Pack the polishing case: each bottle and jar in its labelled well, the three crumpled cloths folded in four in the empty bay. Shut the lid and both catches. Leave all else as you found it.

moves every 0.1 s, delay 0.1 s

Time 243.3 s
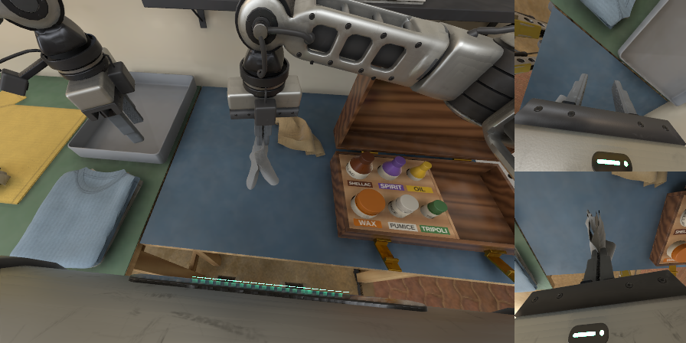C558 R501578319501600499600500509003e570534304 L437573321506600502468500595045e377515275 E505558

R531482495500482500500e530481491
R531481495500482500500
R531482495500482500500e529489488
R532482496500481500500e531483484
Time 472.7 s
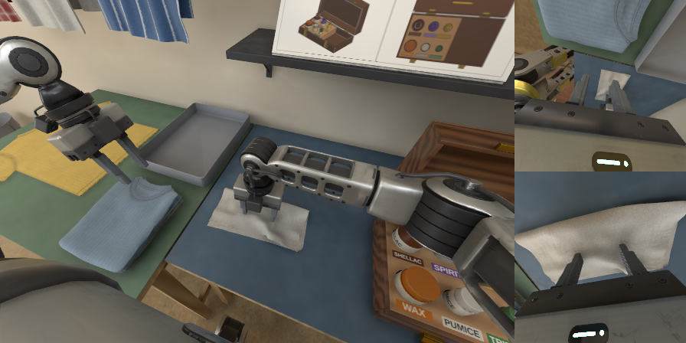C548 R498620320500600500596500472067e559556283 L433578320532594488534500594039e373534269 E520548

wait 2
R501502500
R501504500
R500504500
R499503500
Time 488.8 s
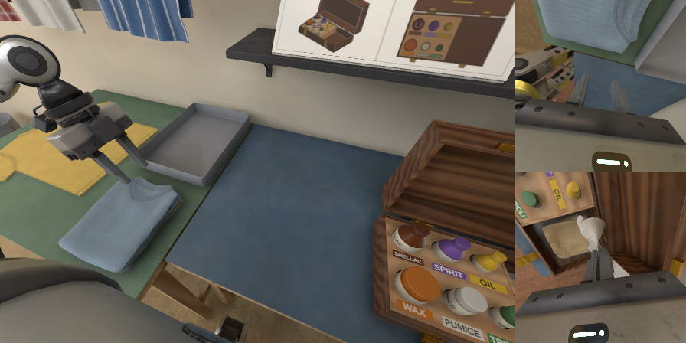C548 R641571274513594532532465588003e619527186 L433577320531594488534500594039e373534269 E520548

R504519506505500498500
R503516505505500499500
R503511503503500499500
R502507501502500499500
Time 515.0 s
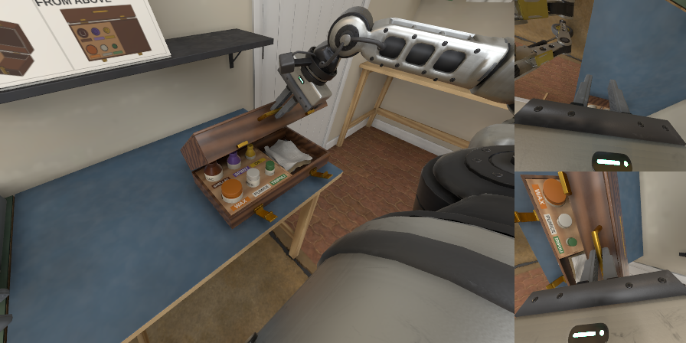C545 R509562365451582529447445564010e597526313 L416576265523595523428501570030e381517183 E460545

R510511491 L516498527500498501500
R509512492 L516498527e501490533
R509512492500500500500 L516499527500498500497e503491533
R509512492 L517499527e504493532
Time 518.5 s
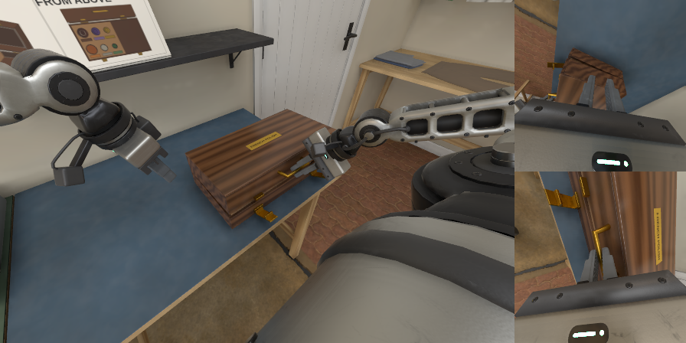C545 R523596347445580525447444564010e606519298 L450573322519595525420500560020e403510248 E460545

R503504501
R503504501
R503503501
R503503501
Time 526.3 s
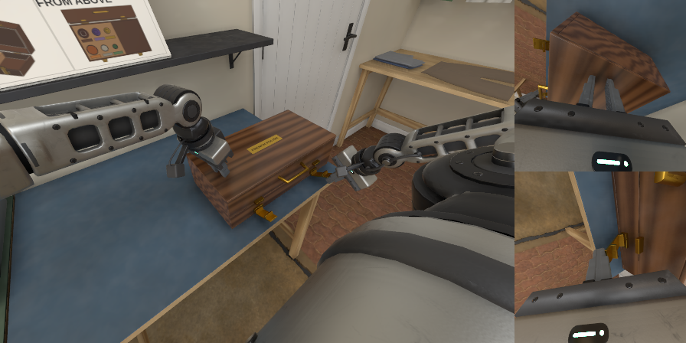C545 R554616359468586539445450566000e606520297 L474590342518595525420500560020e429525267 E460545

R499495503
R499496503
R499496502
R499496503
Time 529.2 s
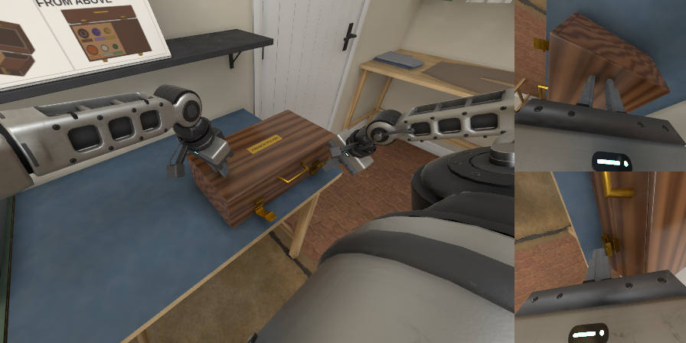C545 R550607363471589535443454569000e605519299 L474590342519595525420500560020e429525267 E460545

R499499503
R498499503499500499500
R498499503
R498500503499500499500
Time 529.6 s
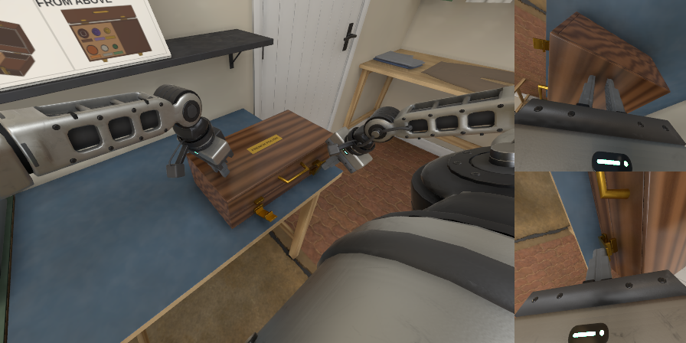C545 R549606364472590534442456569000e605519299 L474590342518595525420500560020e429525267 E460545

R498500503
R498500503499500500500
R498500503499500500500
R498500503499500499500
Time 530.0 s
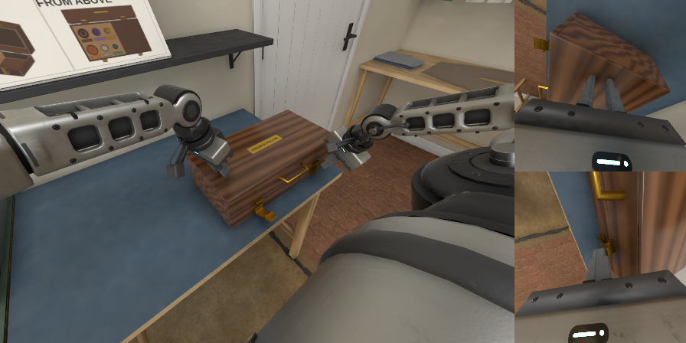C545 R549606365473590533442457570000e605520300 L474590342519595525420500560020e429525267 E460545

R498500503499500499500
R498500503
R498500503499500500500
R498500504
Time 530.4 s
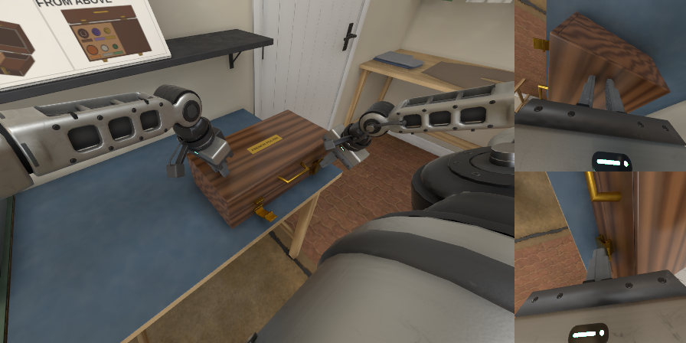C545 R548605366474591532442459570000e604520301 L474590342518595525420500560020e429525267 E460545

R497500505
R497500505
R497499505
hold
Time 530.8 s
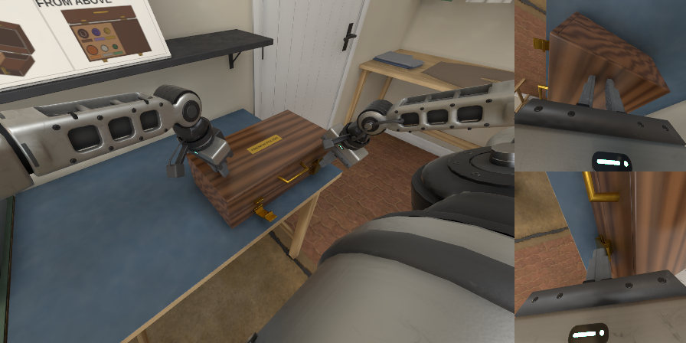C545 R548605366475592531442460571000e604520302 L474590342518595525420500560020e429525267 E460545

R496499505
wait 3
R496500506
hold
R495500507
hold
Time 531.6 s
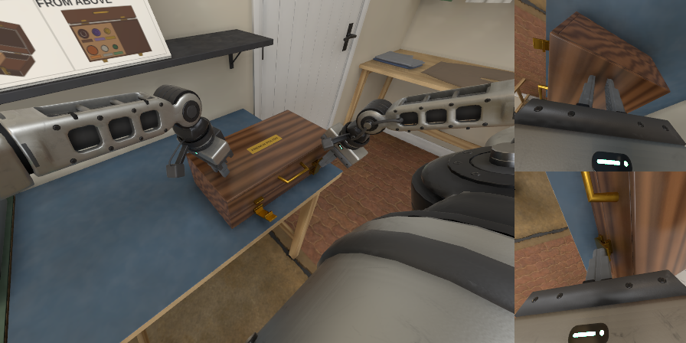C545 R548605366475592530442461571000e604521303 L474591342518595525420500560020e429525267 E460545

R494500508 L502509502
hold
R494500509
R493500509
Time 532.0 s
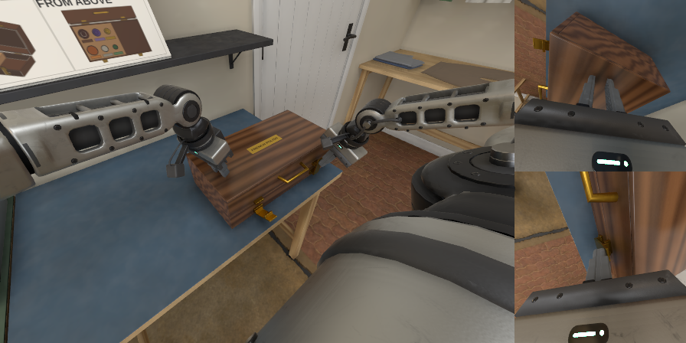C545 R547605366475592530441461571000e603521303 L474591343518595525420500560020e429525268 E460545

R493500509
R493500509 L502510501
R492500510
hold
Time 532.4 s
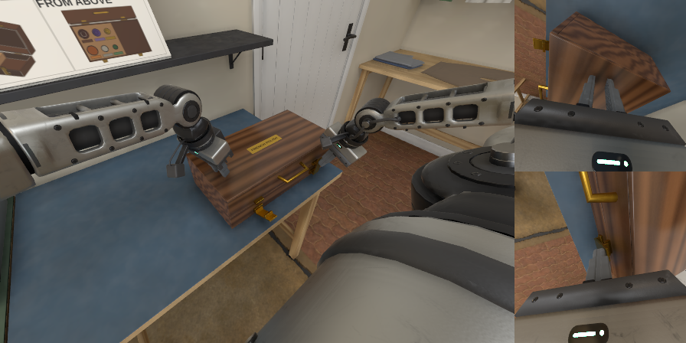C545 R547605367476592530441462571000e603521304 L474591343519595525420500560019e429525268 E460545

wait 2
L502511502
L502513502
L502515503
L503517503
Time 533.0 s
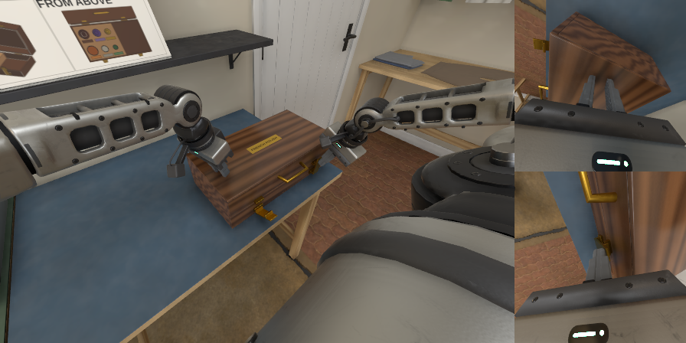C545 R547605367476592530441462571000e603521304 L474591343519595525420500560020e429526268 E460545

hold
L503518503
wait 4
R493499508
R494499506
R495497505
R495495505
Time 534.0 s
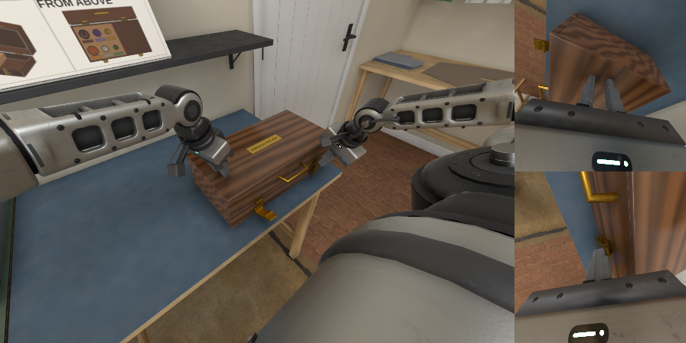C545 R547605367476592530442461571000e603521304 L474591343518595525420500560020e429526268 E460545

R494494506
R493494508
R491494509
R491495509
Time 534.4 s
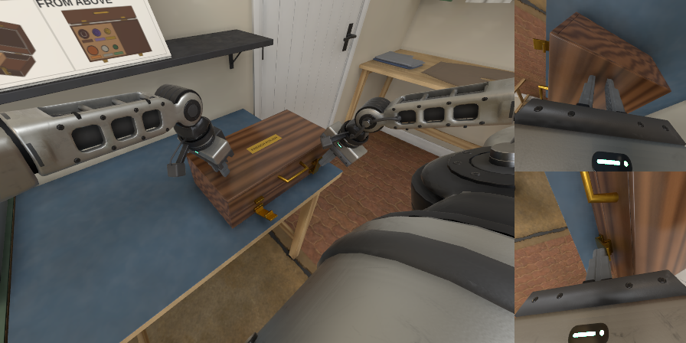C545 R547605367476592530441462571000e603521304 L474591343518595525420500560019e429526268 E460545

R490495509
R490496508
R489496508
R489496508
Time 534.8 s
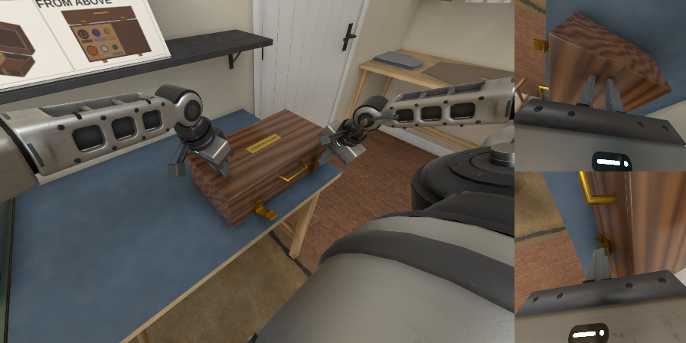C545 R547605368477592530441462572000e603521304 L474591343518595525420500560019e429526268 E460545

R488496508
R488496508
R487497508
R486497508
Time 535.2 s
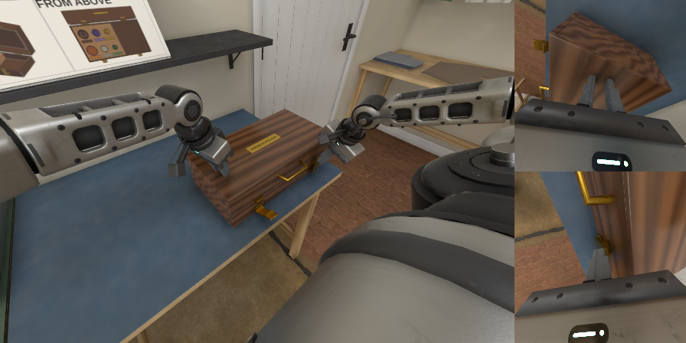C545 R546605369477593530442462572000e602522305 L474591343518595525420500560019e429526268 E460545

R486497508
R485497508
R484497508 L502519501
R484497508
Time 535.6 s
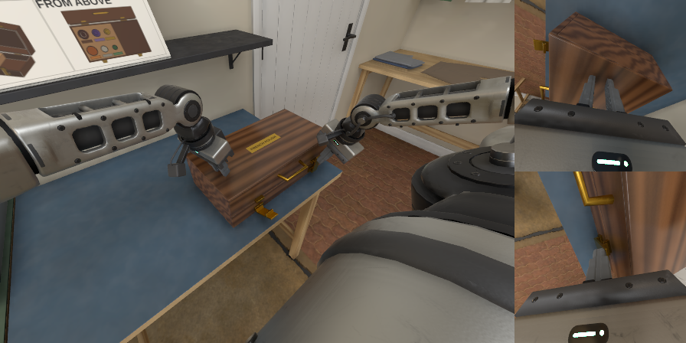C545 R546604369478593530442463572000e602522306 L474591343518595526420500560019e429526268 E460545

R484497508
hold
hold
hold
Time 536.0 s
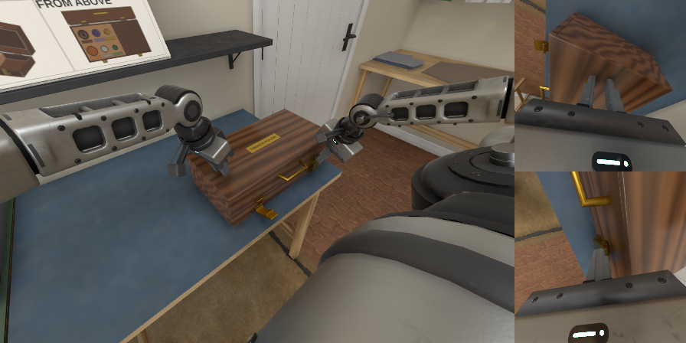C545 R546604370478593530442463572000e602522306 L474591343518595526420500560019e429526268 E460545

hold
Re497494504
Re495490506
Re495491506
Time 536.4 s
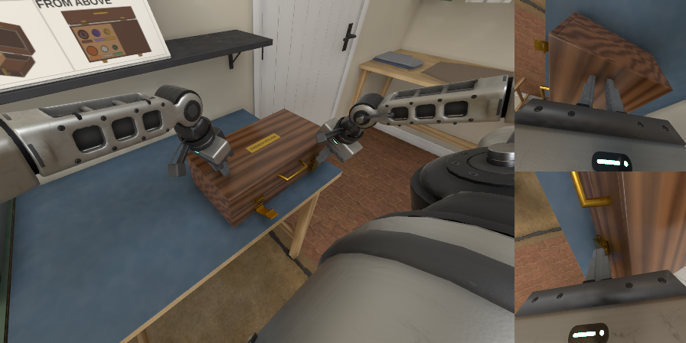C545 R546604370478593530442462572000e601521307 L474590344519595526420500560020e429526268 E460545

Re495492506
Re494490506
Re494490506
Re494490506
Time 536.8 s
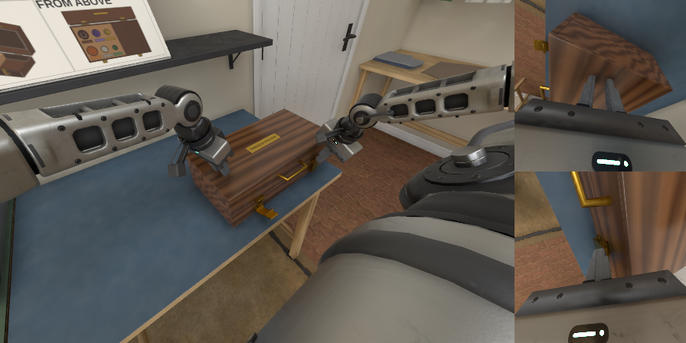C545 R546604370478593530442462572000e599516309 L474590344519595526420499560020e429526268 E460545

Re493491507
Re493490506
Re491489507
Re490487507
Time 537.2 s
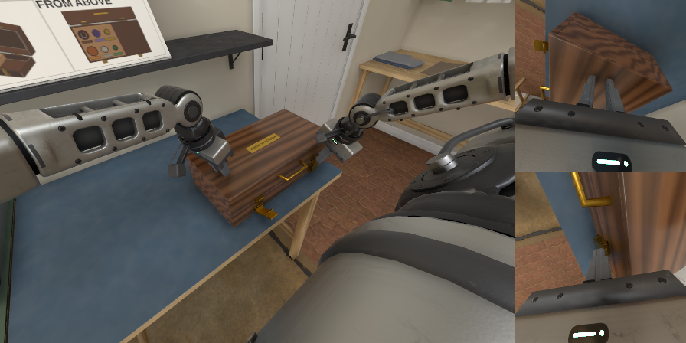C545 R546604370478593530442462572000e596511311 L474591344519595526420500560020e429526268 E460545

Re490487507
Re488486508
Re487487508
Re486487508
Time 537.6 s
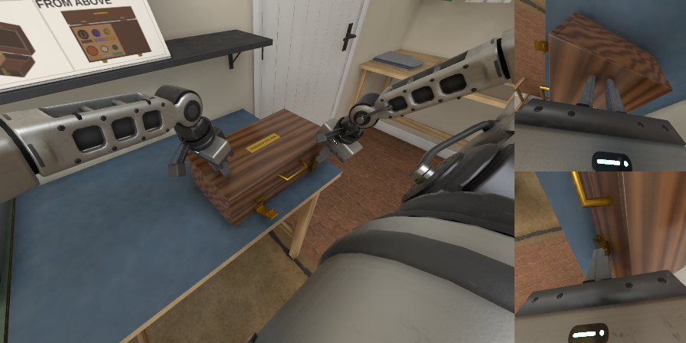C545 R546604370478593530442462572000e591504314 L474591343519595526420499560020e429526268 E460545

Re485487508
Re485488508
Re485489508
Re486491507
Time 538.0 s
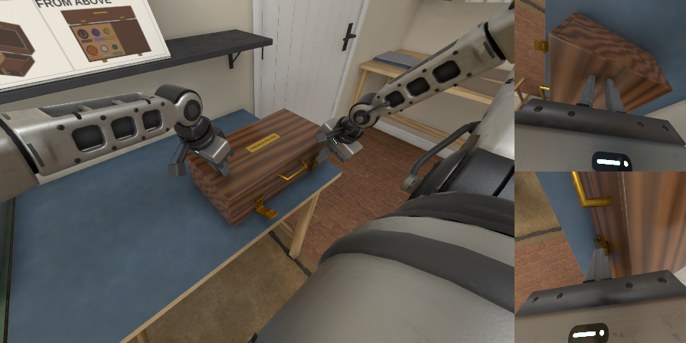C545 R546604370478593530442462572000e584498317 L474590343519595526420500560020e429526268 E460545

Re488493506
Re490495505
hold
Re495498502
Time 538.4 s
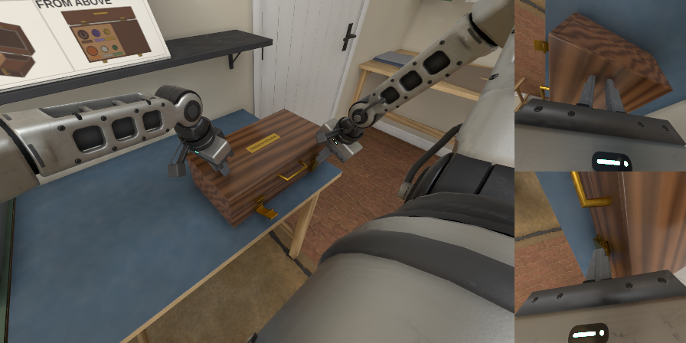C545 R546604370478593530442462572000e578493320 L474591343519595526420500560020e429526268 E460545

hold
R486497505e499499500
R487497502
R491497498503497505500
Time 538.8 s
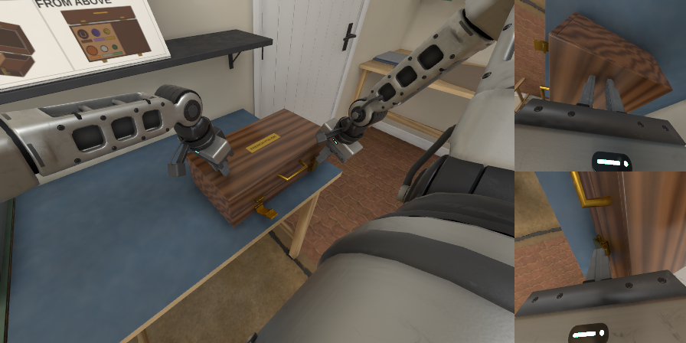C545 R546604370477593531442462572000e575492321 L474590343518595526420500560020e429526268 E460545

R494496494 L501519501
R498498489502497505500
R502501482501497505500
R500502475500498505500 L501519501
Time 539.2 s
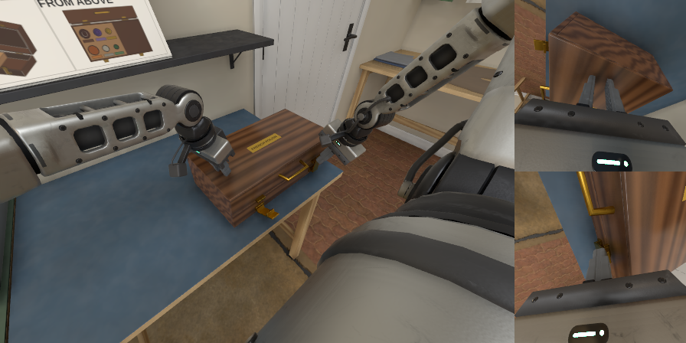C545 R546603366472590533442457569000e580491317 L475591343519595526420500560020e430526268 E460545

R495502470499498505500
R490503469499498504500
R485505469498498504500 L501519501
R481507470498498504500
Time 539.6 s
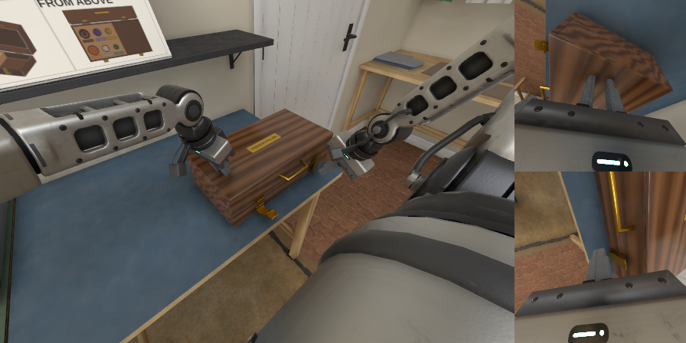C545 R544603353465588532443453567000e585490312 L474590344519595526420500560020e430526268 E460545

R478507473498498505500
R476507474498497504500
R475507474498497504500
R476508474499498504500e491510515
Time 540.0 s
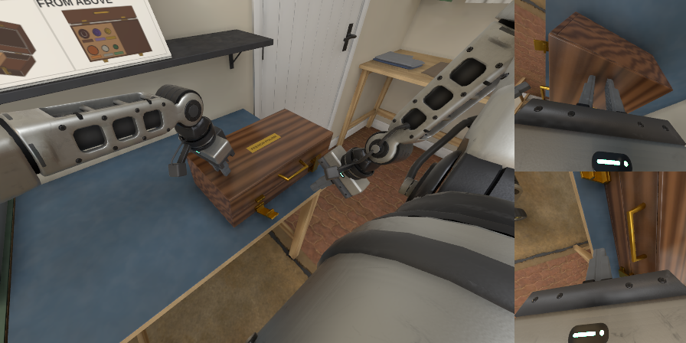C545 R534605340458586529444451566000e579489316 L474590343519595526420500560020e430526268 E460545

R476508475499498504500e494514515
R476510477498498504500e493517517
R476512481498498504500e493522518
R476513485499498503500e496526517
